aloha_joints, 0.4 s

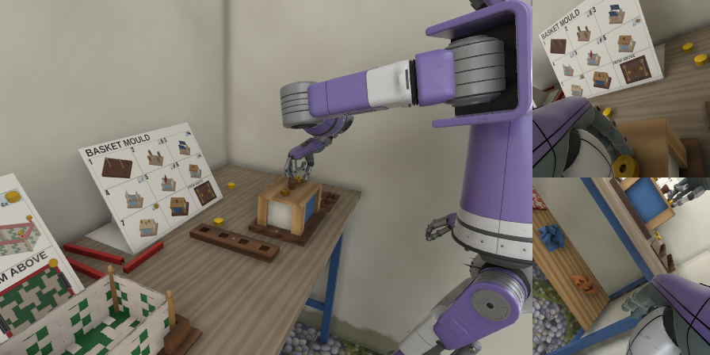R joints -54 19 -4 118 7 -1 -28, 96 -201 769, 31 -18 -93, 80 58 15, 96, tips 15 -12 123, 21 106 124, 4 106 125, -13 107 122. L joints 87 25 -98 98 46 -103 132, 472 115 937, 0 0 -100, -54 -84 0, 21, tips 15 -28 124, 24 -64 126, 6 -64 125, -10 -40 62. Torso joints 515. Base. Camera -193 823 1303, 71 -61 -36, -64 -77 4
[1.510, 0.441, -1.704, 1.711, 0.797, -1.805, 2.310, 0.22, 0.015, -0.028, 0.124, 0.024, -0.064, 0.126, 0.006, -0.064, 0.125, -0.010, -0.040, 0.062, -0.941, 0.323, -0.065, 2.065, 0.124, -0.015, -0.484, 1.00, 0.015, -0.012, 0.123, 0.021, 0.106, 0.124, 0.004, 0.106, 0.125, -0.013, 0.107, 0.122, 0.515, 0.000, 0.000, 0.000]

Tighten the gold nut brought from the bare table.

[1.556, 0.540, -1.784, 1.847, 0.692, -1.617, 2.078, 0.06, 0.017, -0.044, 0.120, 0.023, -0.054, 0.123, 0.005, -0.057, 0.122, -0.010, -0.041, 0.057, -0.941, 0.324, -0.065, 2.065, 0.124, -0.015, -0.484, 1.00, 0.015, -0.012, 0.123, 0.021, 0.106, 0.124, 0.004, 0.106, 0.125, -0.013, 0.107, 0.122, 0.515, 0.000, 0.000, 0.000]
